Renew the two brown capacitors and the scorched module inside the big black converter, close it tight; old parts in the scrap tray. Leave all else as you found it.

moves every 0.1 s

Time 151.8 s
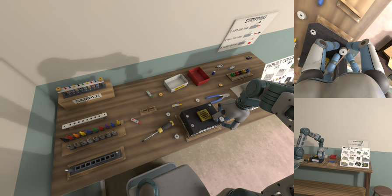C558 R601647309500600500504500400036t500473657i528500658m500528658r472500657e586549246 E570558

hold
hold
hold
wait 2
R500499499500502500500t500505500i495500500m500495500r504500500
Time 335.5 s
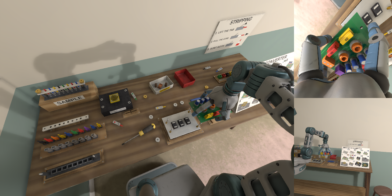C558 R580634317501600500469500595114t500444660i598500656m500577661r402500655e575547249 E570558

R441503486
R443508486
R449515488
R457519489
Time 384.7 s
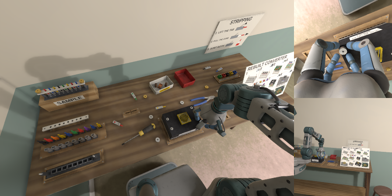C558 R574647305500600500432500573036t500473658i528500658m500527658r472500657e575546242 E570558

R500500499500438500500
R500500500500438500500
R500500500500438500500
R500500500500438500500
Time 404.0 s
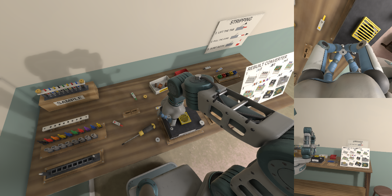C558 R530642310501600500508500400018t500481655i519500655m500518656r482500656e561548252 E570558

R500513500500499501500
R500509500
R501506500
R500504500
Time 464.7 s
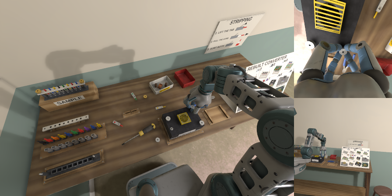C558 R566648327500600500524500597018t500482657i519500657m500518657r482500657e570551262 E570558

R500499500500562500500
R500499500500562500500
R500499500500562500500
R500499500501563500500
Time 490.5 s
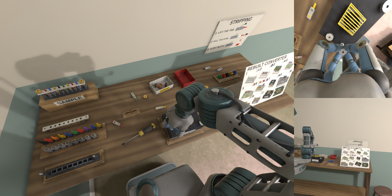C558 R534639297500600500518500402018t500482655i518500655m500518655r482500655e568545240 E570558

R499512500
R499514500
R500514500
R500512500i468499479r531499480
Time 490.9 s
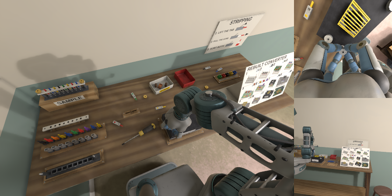C558 R534644297500600500518500402018t500482655i518500655m500518655r482500655e567546242 E570558

R500509500
R500507500
R500504500
R500502500
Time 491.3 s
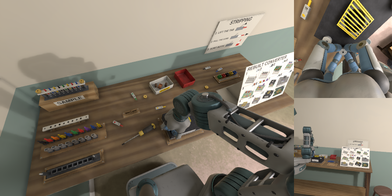C558 R534647297500600500518500402018t500481655i518500655m500518655r482500655e566546243 E570558

hold
hold
hold
R500501500500525500500
R500501500500550500500i468499479m500469479r531499480
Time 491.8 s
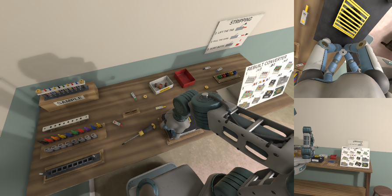C558 R534647297500600500496500400018t500482655i518500655m500518655r482500655e566546244 E570558

R500501500500561500500i468499479r531499480
R500501500500563500500i468499479r531499480
R500501500500563500500i468499478r531499480
R500501500500563500500i468499479r531499480
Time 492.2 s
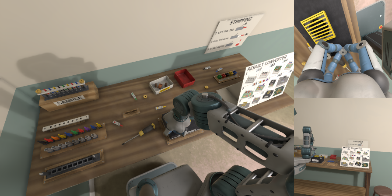C558 R534647297500600500427500432018t500481655i518500655m500518655r482500655e566546243 E570558

R500501500500563500500t500519490i468499478r531499480
R500501500500564500500i468499479r531499480
R500501500499563500500i468499479r531498480
R500501500499563500500i468498479r531498480
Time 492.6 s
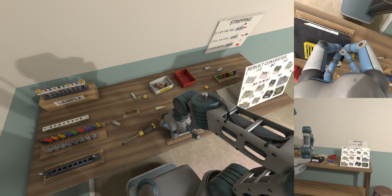C558 R534647297500600500403500526018t500481655i518500655m500518655r482500655e565545243 E570558

R499501500500563500500i468498479r531498480
R499501500500563500500i468498479r531498480
R499501500500563500500i468498479r531498480
R499501500500563500500i468498479r531498480
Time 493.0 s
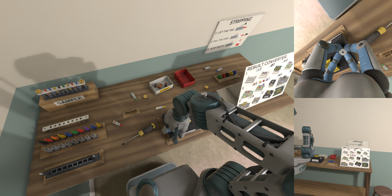C558 R534647297500600500460500592018t500481655i518500655m500518655r482500655e564545243 E570558

R499501500500563500500i468498479r531498480
R499501500500563501500i468498479r531498480
R499501500500563501500i468498479r531498480
R499501500500563500500i468498479r531498479
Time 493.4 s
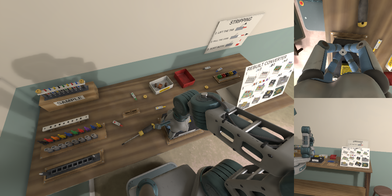C558 R534647297500600500537500593018t500481655i518500655m500518655r482500656e562545242 E570558

R499501500500563500500i468498479r531498479
R499501500500563500500i468498479r531498479
R500501500500563500500t500518490i468498478r531498479
R500501500500563500500i468498478r531498479
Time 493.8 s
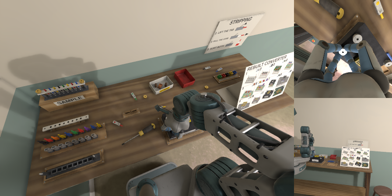C558 R534648297500600500596500529018t500481655i518500655m500518655r482500655e560545241 E570558

R500501500500563500500i468498478r531498479
R500501500500563500500i468498478r531498479
R500501500500563500500i468498478r531498479
R500501500500559500500i468498478r531498479
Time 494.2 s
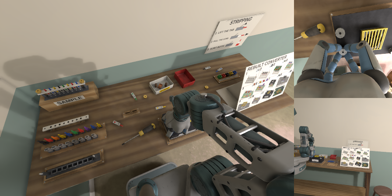C558 R534648297500600500576500435018t500481655i518500655m500518655r482500655e557545239 E570558

R500501500500539500500i468498478r531498479
Ri468498478r531498479
Ri468498478r531498479
Ri468498478r531498479
Ri468498478r531498479
R500500500500501499500t500509496i483499491m500483491r517499491
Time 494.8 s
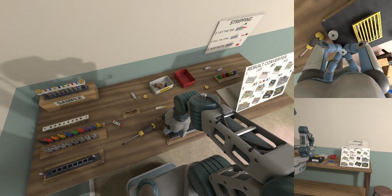C558 R534648297500600500559500419018t500481655i518500655m500518655r482500655e555545239 E570558

R499498500500503500500t500499500i499500500m500499500r499500500
R499498500500490500500t500498500i502500500m500502500r498500500
R500499500500465500500t500496500i503500500m500504500r496500500
R500499500500446500500i502500499m500502499
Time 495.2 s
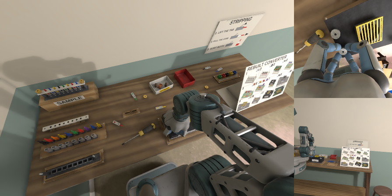C558 R534647297500600500567500426023t500479656i521500656m500521656r480500656e556545239 E570558

R500499500500439500500
R500500500500437500500t500500499
R500500500500437500500t500498501i503500501m500503501r497500501
R500500500500438500500
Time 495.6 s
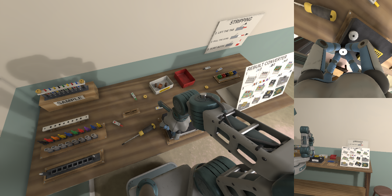C558 R534647297500600500599499515027t500477655i523500656m500522656r477500656e559545240 E570558

R500500500500438500500i503500501m500503501r497500501
R500500500500437500500t500498501i503500501m500503501r498500501
R500500500499437500500t500498501r498500501
R500500500499438500500i502500501m500502501
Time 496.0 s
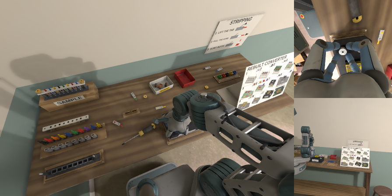C558 R534647297500600500550500587033t500474657i526500657m500526657r474500657e562545242 E570558

R500500499500438500500
R500500500500438501500t500499500r499500500
R500500500500438500500m500501500
R500500500500438500500
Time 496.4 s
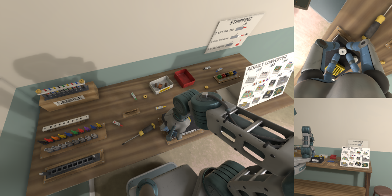C558 R534647297500600500474500597035t500473657i527500657m500527657r473500657e564545243 E570558

R500500500500438500500
R501500499500437500500
R500500500500437500500
R500500500500438500500
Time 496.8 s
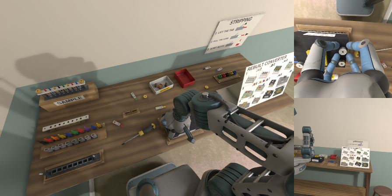C558 R534647297500600500408500540036t500473657i527500657m500527657r473500657e565545243 E570558

R500500500500438500500
R500500500500438500500
R500499500500438500500
R500500500501438500500
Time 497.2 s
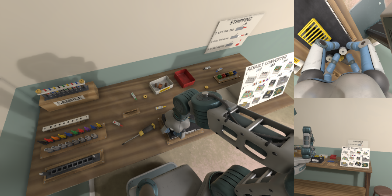C558 R534647297500600499417499444036t500473657i527500657m500528657r473500657e565545244 E570558

R500500500501437500500
R500500500500437500500
R500500500500438500500
R501500500500451500500
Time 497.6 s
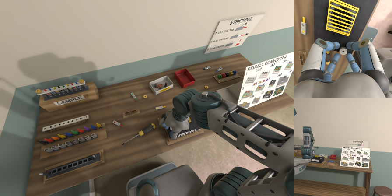C558 R534647297500600500493500400036t500473657i527500657m500528657r473500657e566546244 E570558

R500499499500475500500
R500499500500493500500
R500500500
hold
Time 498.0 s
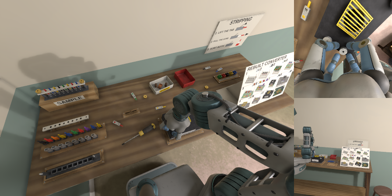C558 R534647297500600500515500401036t500473657i527500657m500528657r473500657e566546244 E570558

Rt500505500i495500500m500495500r505500500
R500500500500498500500
R500501499500497500500t500505500i495500500
Rt500505500i495500500m500495500r505500500
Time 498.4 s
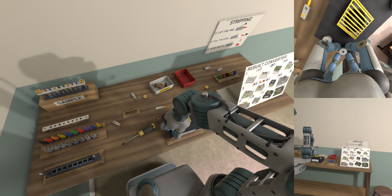C558 R534647297500600500517500402027t500477657i523500657m500523657r477500657e566546244 E570558

R500501500500499500500t500505500i495500500m500495500r505500500
R500500500t500501500i495500500m500495500r505500500
R500500500500504500500t500499500i500500499m500498500r502500500
R500500500500525500500t500510495i486500492m500487493r513500493
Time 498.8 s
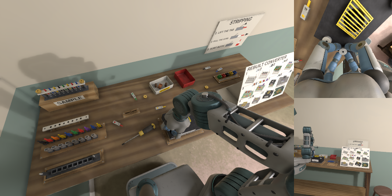C558 R534647297500600500512500401022t500479658i521500658m500520658r480500658e566546244 E570558

R500500500500548500500t500519490i473500484m500475485r526500485
R500500500500560500500t500525485i464500476m500466476r535500476
R500499500500562500500
R500499499500562500500i466500477
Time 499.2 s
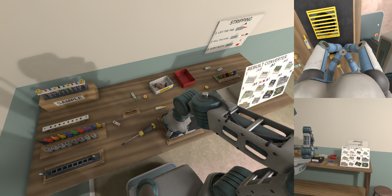C558 R534647297500600500443500418018t500482656i519500657m500518657r482500657e566546244 E570558

R500499499500562500500t500523487
R500499499500563499500
R500499499500563499500
R500499499500562500500
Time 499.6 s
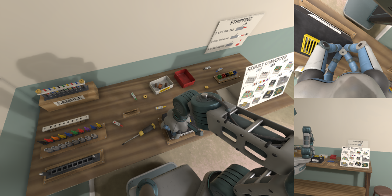C558 R534647297500600500400500504018t500482656i519500657m500518657r482500657e565545243 E570558

R500499499500562501500
R500499499500563500500
R500499499499563500500
R500499499499562500500
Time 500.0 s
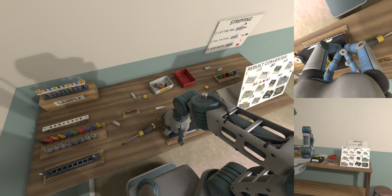C558 R534648297500600500441500581018t500482656i518500657m500518657r482500657e564545243 E570558

R500499499500562500500
R499499499500563500500
R499499499500563500500
R500499499500562500500
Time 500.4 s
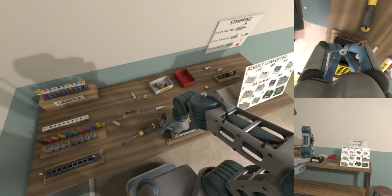C558 R534648297500600500516500599018t500482656i519500657m500518657r482500657e563545242 E570558

R500499499500562500500
R500499500500562500500
R500499500500562500500
R499499500501563500500
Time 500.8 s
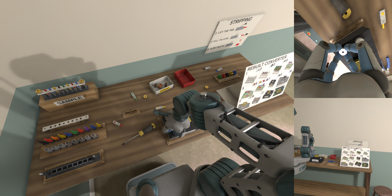C558 R534648297500600500592500540018t500482656i519500657m500518657r482500657e561545242 E570558

R499499500501563500500
R500499500500562500500
R500498500500562500500
R500498500500563500500t500522487r534499475
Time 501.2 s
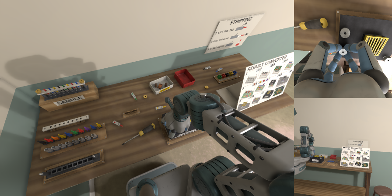C558 R534648297500600500588500453018t500482656i519500657m500518657r482500657e558545240 E570558

R500499500501559500500
R500499500500538500500
hold
R500498500500502500500
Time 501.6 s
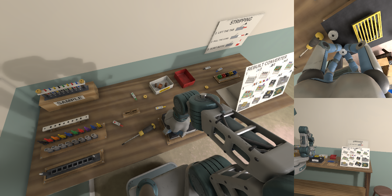C558 R534648297500600499559500419018t500482656i519500657m500518657r482500657e555545239 E570558

Rt500517491i473499484m500474483r527499482
Rt500515493i476499487m500476486r525499485
R500498500500501500500t500508497i487500494m500487494r513500493
R500498500500503500500t500501500i499500500m500499500r501500500
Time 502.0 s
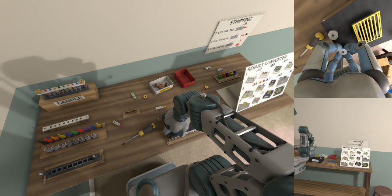C558 R534647297500600500558500418019t500481657i519500657m500519657r482500657e555545239 E570558

R500498500500490500500t500498500i502500500m500502500r498500500
R500499500500464500500t500496499i504500499m500504499r496500499
R500499500500445500500t500494499i506500499m500506499r493500499
R501500500500439500500t500493500i507500500m500507500r492500500
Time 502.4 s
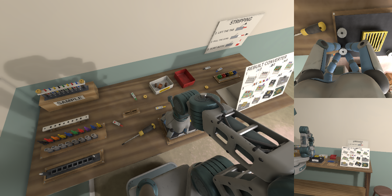C558 R534647297500600500592500460030t500476656i524500657m500524657r476500657e557545239 E570558

R500500500500438500500t500496501i504500501r495500501
R500500499500437500500m500502501
R500500499500437500500
R500500500500438500500
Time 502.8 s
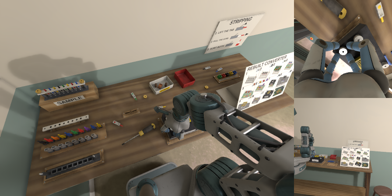C558 R534647297500600500588499547036t500473657i527500658m500527658r472500658e560545241 E570558

R500500500500438500500
R500500500500438500500
R500500500499437500500
R500500500499437500500
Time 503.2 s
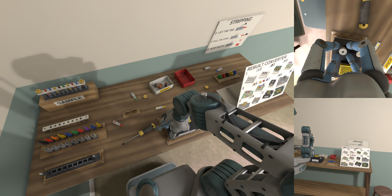C558 R534647297500600500518500598036t500473657i527500658m500527658r472500658e562545242 E570558

R500500500500438500500
R501500500500438500500
R501500499500438500500
R500500500500438500500
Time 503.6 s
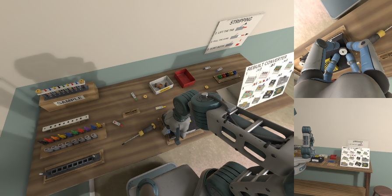C558 R534647297500600500435500576036t500473657i527500658m500527658r472500658e564545242 E570558

R500499500500438500500
R500500500500438500500
R500500500500437500500
R500500500500437500500
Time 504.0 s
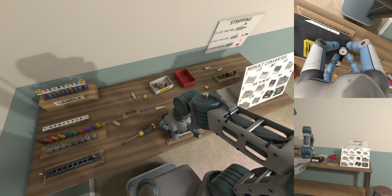C558 R534647297500600500400500496036t500473657i527500658m500527658r472500658e565545243 E570558

R500500500500438500500
R500500500500438500500
R500500499500438500500
R500499499500438500500
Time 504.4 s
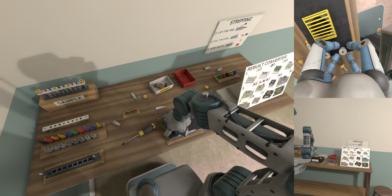C558 R534647297500600499440499420036t500473657i527500658m500527658r472500658e566546243 E570558

R500499500501437500500
R500500500501437500500
R500500500500451500500
R500500500500475500500
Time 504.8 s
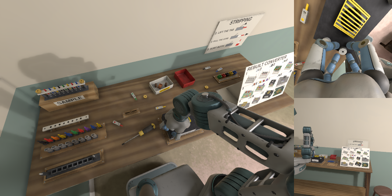C558 R534647297500600500513500401036t500473657i527500658m500527658r472500658e566546244 E570558

hold
hold
hold
R500500501500499500500t500505500i494500500m500494500r505500500
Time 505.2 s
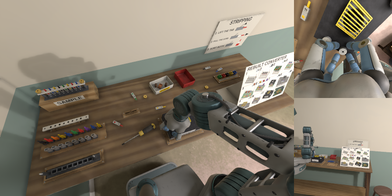C558 R534647297500600500515500401036t500473657i527500658m500527658r472500658e566546243 E570558

R500500501500497500500
R500500500500497500500t500505500i494500500m500494500r505500500
Rt500505500i494500500m500494500r505500500
Rt500505500i494500500m500494500r505500500
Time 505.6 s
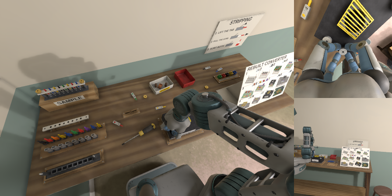C558 R534647297500600500518500402022t500479658i520500658m500520658r479500658e566546244 E570558

R500500500500504500500t500505500i497500500m500499500r505500500
R500500500500525500500t500502499i497500498m500497498r502500499
R500500500500548500500t500510495i483500491m500483491r515500492
R500501500500560500500t500518489i470500482m500469482r528500483
